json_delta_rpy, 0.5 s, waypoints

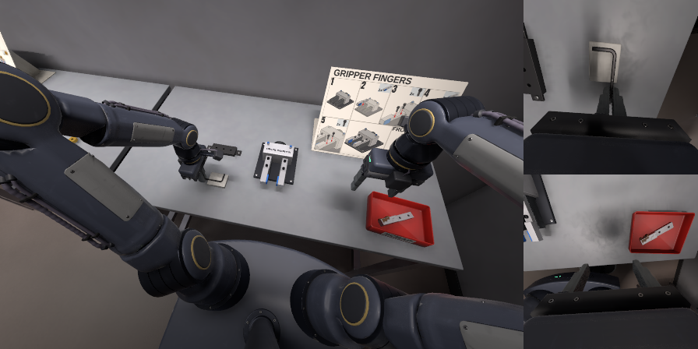R 327 -203 202, -1 1 -100, 2 -100 -1, 80. L 343 304 34, -1 0 -100, -100 -2 1, 4. Base. Head 13 58. Camera 38 16 645, 51 12 -85, 23 -97 0

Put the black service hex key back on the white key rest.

{"right": {"position": {"x": -0.1, "y": -1.1, "z": 0.2}, "rotation": {"roll": -0.5, "pitch": -0.2, "yaw": 0.0}}, "left": {"position": {"x": 0.2, "y": 0.5, "z": -13.4}, "rotation": {"roll": 0.2, "pitch": 0.0, "yaw": 0.0}, "grip": 0.00}, "base": {"forward": 0.0, "left": -0.1, "turn_left": 0.0}}
